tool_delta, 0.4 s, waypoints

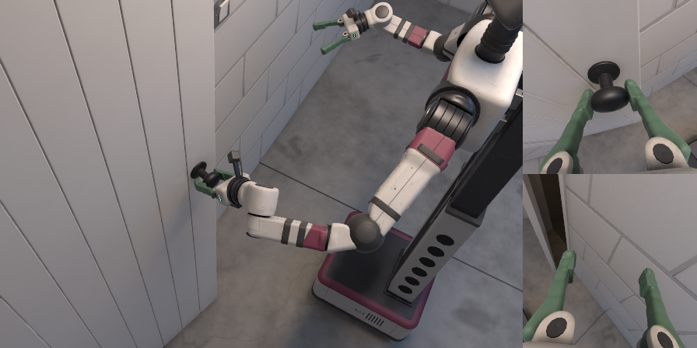R 274 1075 1322, -91 40 -14, -18 -5 98, 100. L -59 1049 712, -60 54 58, 74 10 67, 47. Camera 2067, 6 82 57, 100 -7 0

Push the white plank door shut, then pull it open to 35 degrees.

R500499501500500500500 L527496543508501497490
